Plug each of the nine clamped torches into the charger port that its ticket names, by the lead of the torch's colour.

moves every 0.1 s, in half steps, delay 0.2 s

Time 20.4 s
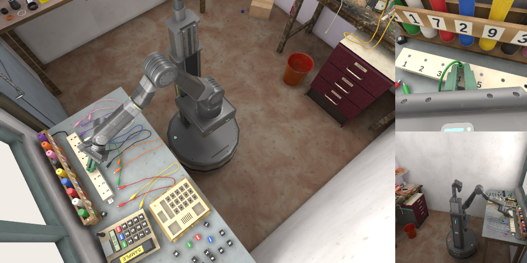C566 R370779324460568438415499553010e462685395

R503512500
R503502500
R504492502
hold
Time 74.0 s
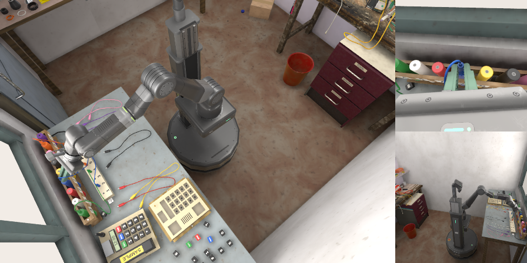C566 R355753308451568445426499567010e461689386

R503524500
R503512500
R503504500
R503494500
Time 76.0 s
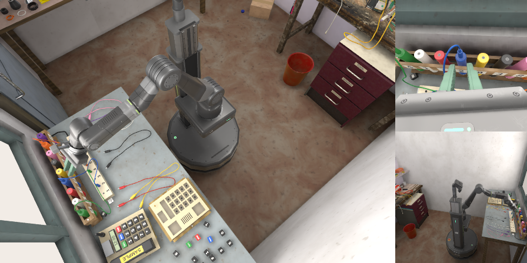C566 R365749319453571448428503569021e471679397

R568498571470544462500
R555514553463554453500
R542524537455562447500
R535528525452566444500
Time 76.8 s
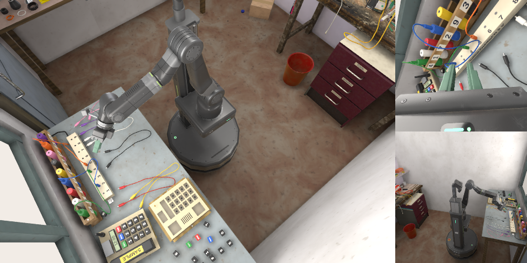C566 R387753341458571443515568572021e487670413

R519532510456566440500
R518536508456566440500
R515542505458566439500
R513548502461566439500
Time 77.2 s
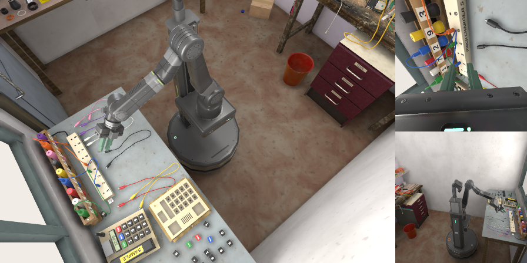C566 R391760343460569440573564525021e487670413

R509552498462564440500
R502558493469558445500
R495560491475548453500
R492546491484532469500
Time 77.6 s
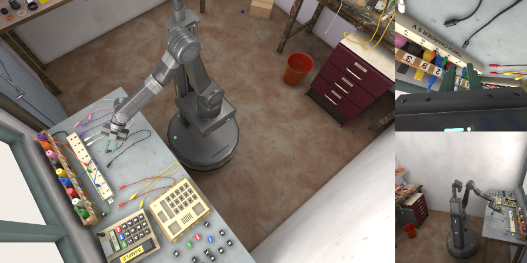C566 R393769343461569438592529475021e483671411

R495530494491516484500
R499514496496506493500
hold
hold
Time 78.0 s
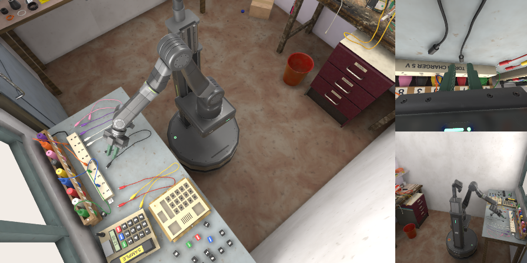C566 R392780342463570439586500449021e475675406

hold
R498500491
R490506479501500502500
R483518467
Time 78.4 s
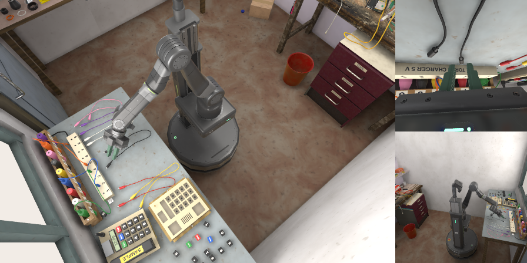C566 R391781341464570439586500449021e475675406

R480526464
R486526475
R495518488
R500510497
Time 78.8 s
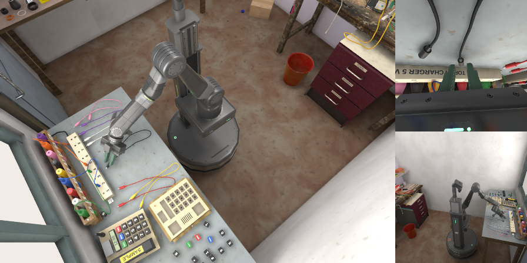C566 R387786334463571440586500449021e470679400

hold
R503500500
hold
R503498500500500500479
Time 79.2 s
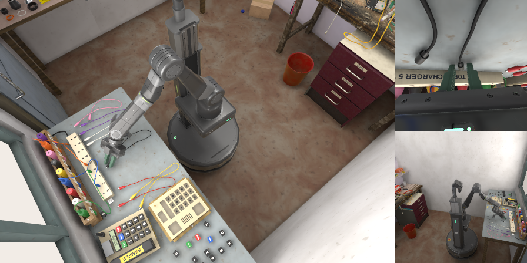C566 R387787334463571439586501449021e469679399

hold
hold
hold
hold
hold
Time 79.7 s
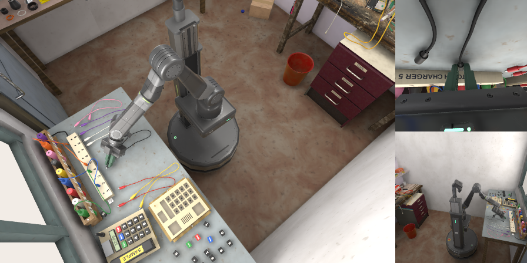C566 R387787334463571439586500449010e469679399

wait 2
R501486502501498504500
R503470500502494509500
R510452499512480524500
R514442498527462538500
R517448496540448547500
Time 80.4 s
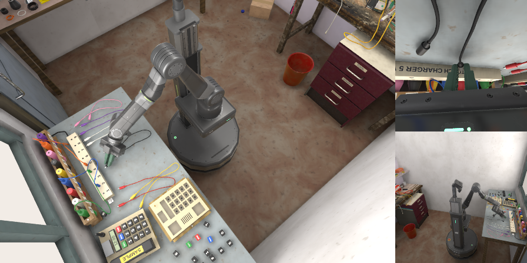C566 R388781334462570440589510455010e473677401

R518462493550440552500
R515474490554436554500
R514480488557434551500
R514488488558436550500
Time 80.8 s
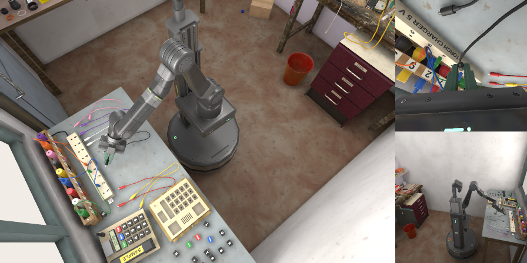C566 R391773332459575448585552507010e480674402

R514490485558436550500
R514492485560434549500
R508494485562436547500
R501494483562436547500
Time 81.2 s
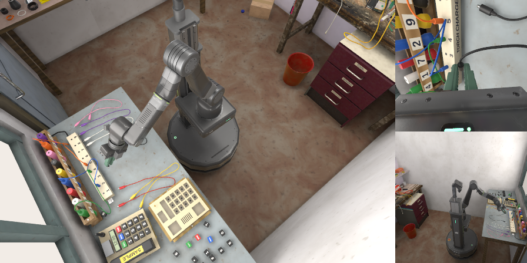C566 R394771330454579460551561561010e483674400

R495496478560438546500
R479500473556444544500
R463506469551452538500
R445512463539466530500
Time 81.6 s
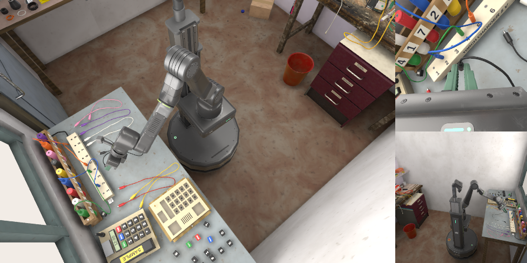C566 R392770324441576473489525596010e482676393

R433518462525480523500
R445518473513492512500
R467512486505498506500
R488504495
